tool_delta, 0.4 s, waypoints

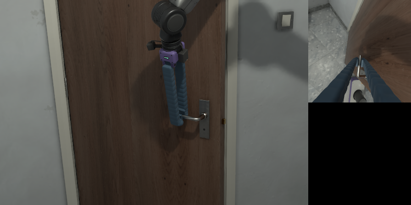R 73 478 1410, 8 91 40, 53 -38 76, 12. Camera 1501, -1 29 96, 100 4 0

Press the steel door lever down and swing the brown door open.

R499502497501502497531
